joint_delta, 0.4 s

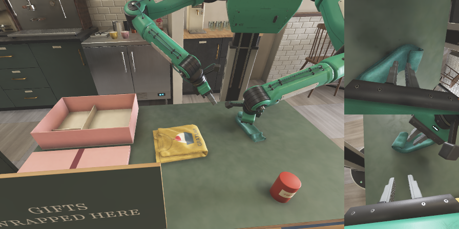R joints 66 56 -102 109 101 -46 -67, 441 -176 119, -17 55 -82, 96 29 -1, 30. L joints 58 8 -95 71 88 -90 -37, 451 -11 40, -51 9 -85, -84 16 52, 17. Torso joints 734. Base. Camera 1126 -215 541, -77 -18 -61, -22 98 -2

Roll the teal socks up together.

L529556486669387564621526 B500500500
